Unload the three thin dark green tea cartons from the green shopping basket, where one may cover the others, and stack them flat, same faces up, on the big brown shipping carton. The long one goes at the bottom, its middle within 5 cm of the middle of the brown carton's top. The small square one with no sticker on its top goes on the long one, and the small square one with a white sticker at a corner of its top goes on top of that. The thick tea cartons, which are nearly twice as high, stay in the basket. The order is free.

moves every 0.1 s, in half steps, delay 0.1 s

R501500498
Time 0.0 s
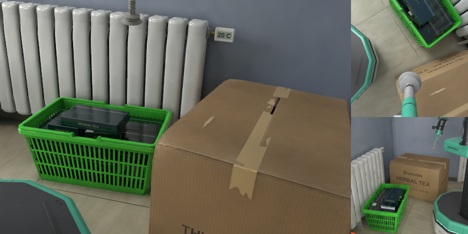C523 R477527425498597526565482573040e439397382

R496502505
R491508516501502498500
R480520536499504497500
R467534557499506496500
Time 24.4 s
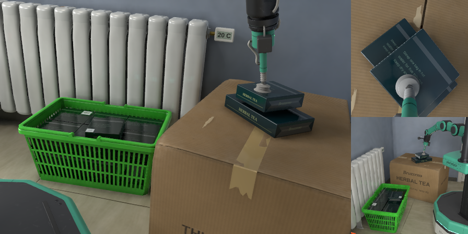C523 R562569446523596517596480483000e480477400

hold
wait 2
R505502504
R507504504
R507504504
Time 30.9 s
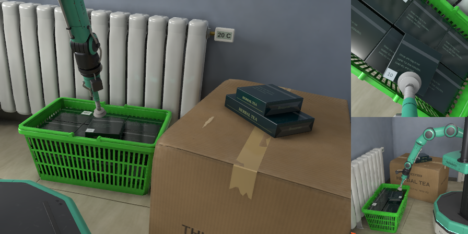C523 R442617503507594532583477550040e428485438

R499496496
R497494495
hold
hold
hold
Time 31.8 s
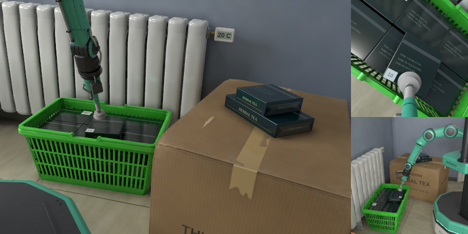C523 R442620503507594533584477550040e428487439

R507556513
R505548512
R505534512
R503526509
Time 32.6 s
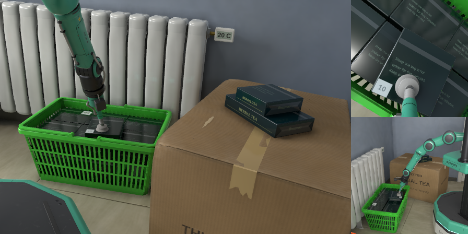C523 R443635507507594533583476550000e428507438

R500510500
hold
hold
hold
R500496500506502500500
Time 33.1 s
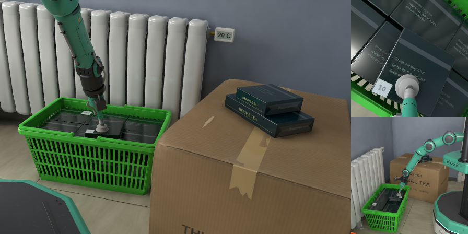C523 R443635507507595532583477550000e428508438

R500480500506506500500
R504450501504510499500
R508424501503512499500
R521410494500514500500
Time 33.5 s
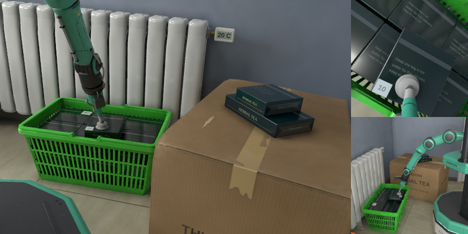C523 R444630507509594533585476546000e428502439

R536410484500516500500
R553416477500518500500
R565426468500518500500
R572430466501516498500
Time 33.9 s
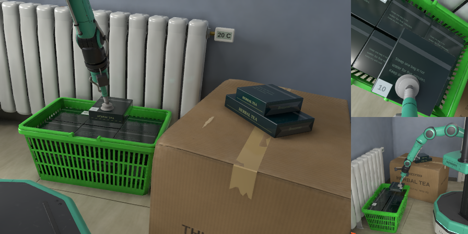C523 R451611504512594532590476536000e431482437

R573430467501516498500
R573434467500518500500
R576434465500518500500
R577438463501516498500
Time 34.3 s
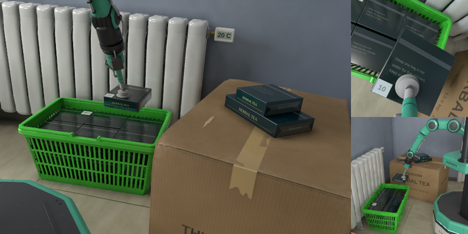C523 R468594495516594529595477522000e440465429

R578438464501516498500
R577442461501516498500
R580444460501516498500
R582446459501518498500
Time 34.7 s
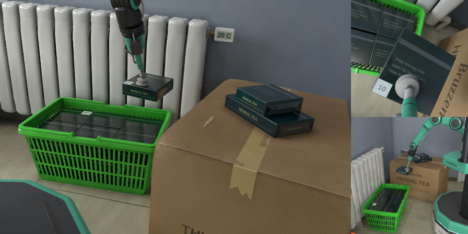C523 R482582487519595527597477512000e445458423

R582448459501518498500
R583450457501520496500
R585452458501522496500
R585456456501524496500
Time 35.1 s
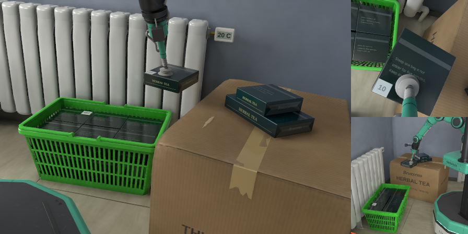C523 R500570478523595523597477499000e451451416

R587456456501524496500
R588460454501524496500
R586464454501524496500
R588466454501524496500
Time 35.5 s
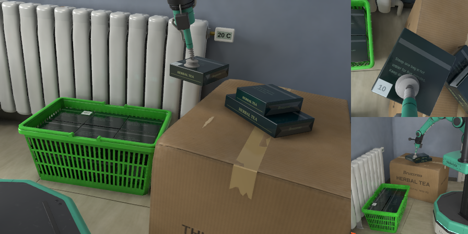C523 R519560468527594519595476481000e456449410

R590466453501524496500
R589470451501524496500
R588474452502524494500
R592482454502526494500
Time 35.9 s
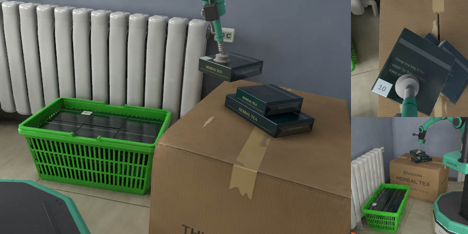C523 R538553458530594514590476464000e463451405

R592494456501526496500
R577518468500518500500
R560538481499512504500
R538542493498506506500
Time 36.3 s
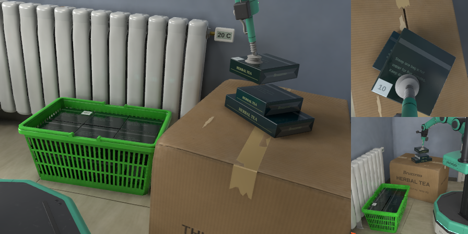C523 R556552449532594508583476449000e472461403

R521530500
R510514503501500498500
hold
hold
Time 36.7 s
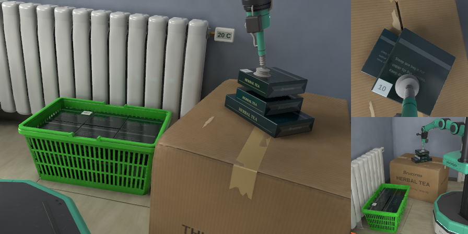C523 R561559448528596506582479447000e477472404

hold
hold
R506502502501500496500
R507504504
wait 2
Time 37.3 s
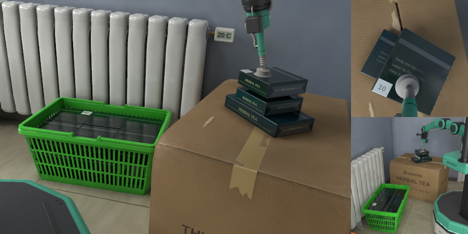C523 R561559448529595507582479447000e477473404

hold
hold
R504502501
R504506499499500497500
R504510499
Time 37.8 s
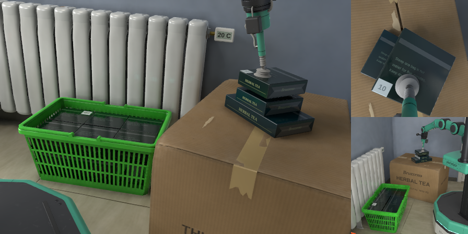C523 R561559448529595507582479447000e477473404

R504512499
R504514499
R504514501
R504512501
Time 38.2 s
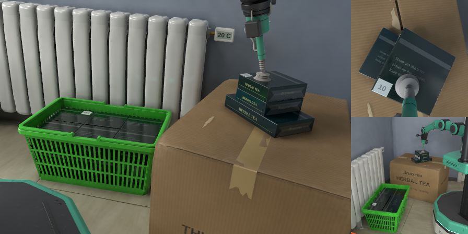C523 R562562448529595506582478447000e477474404

R504516501
R502502501
hold
R504500501
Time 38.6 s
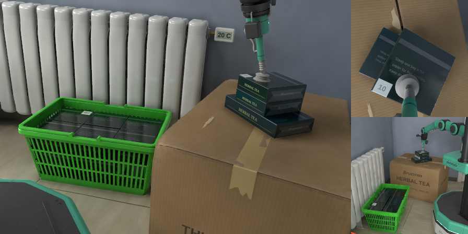C523 R561562448529596506582478447000e477475404

hold
hold
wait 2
R506502502500500500530
hold
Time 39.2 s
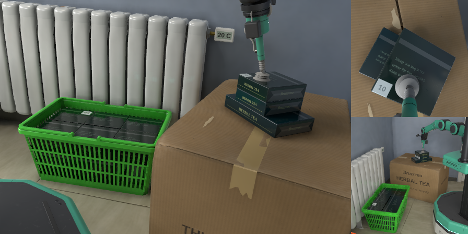C523 R561562448529596506582478447000e477475404

hold
hold
hold
hold
